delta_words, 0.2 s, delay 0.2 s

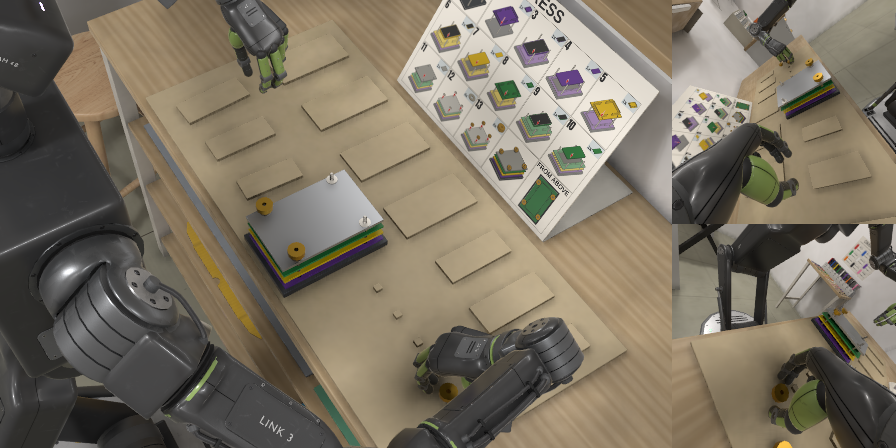R 153 1170 546, -1 100 0, -88 -1 47, 38, tips 15 20 125, 24 73 125, 7 73 125, -10 40 66, -22 39 59. L -135 1062 1060, 0 100 0, -72 0 70, 30, tips 15 -25 125, 24 -69 126, 6 -70 126, -10 -40 66, -21 -39 60. Base. Camera 1191, 0 81 58, 100 0 0

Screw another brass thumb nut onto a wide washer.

R right 0 close 20t500510499i500493500m499492500r500500500l500500500 L right 0 close 1t500499499i500500500m500500500l500500500 B500500500
